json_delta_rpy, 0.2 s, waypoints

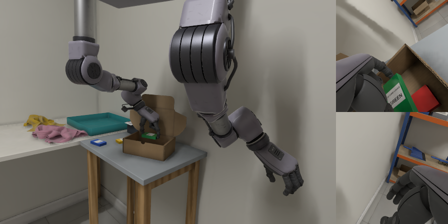R 206 -406 87, 34 -9 -94, -23 -97 1, 31, tips 15 24 124, 23 70 125, 5 70 125, -13 70 121, -33 71 109. L 351 165 92, 20 3 -98, -14 99 0, 50, tips 15 -2 125, 24 -89 126, 5 -45 63, -12 -43 56, -28 -40 50. Base. Camera -456 -372 391, 86 48 -19, 49 -87 4

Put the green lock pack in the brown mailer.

{"right": {"position": {"x": -0.1, "y": 0.0, "z": 0.0}, "grip": 0.32, "thumb": {"thumb_x": 0.1, "thumb_y": 0.6, "thumb_z": -0.1}, "index": {"index_x": 0.0, "index_y": -0.3, "index_z": 0.0}, "middle": {"middle_x": 0.0, "middle_y": -0.9, "middle_z": 0.0}, "ring": {"ring_x": 0.0, "ring_y": 0.1, "ring_z": 0.0}, "little": {"little_x": 0.3, "little_y": -0.8, "little_z": 0.0}}, "left": {"position": {"x": -0.9, "y": 0.1, "z": -51.7}, "rotation": {"roll": 0.5, "pitch": 0.3, "yaw": 0.3}, "grip": 0.36, "thumb": {"thumb_x": 1.2, "thumb_y": -11.8, "thumb_z": 1.0}, "index": {"index_x": -0.9, "index_y": 11.7, "index_z": -0.1}, "middle": {"middle_x": 0.0, "middle_y": -0.1, "middle_z": 0.0}, "ring": {"ring_x": 0.2, "ring_y": 0.8, "ring_z": 0.5}, "little": {"little_x": 0.4, "little_y": 0.7, "little_z": 0.5}}, "base": {"forward": 0.0, "left": 0.4, "turn_left": 0.0}}
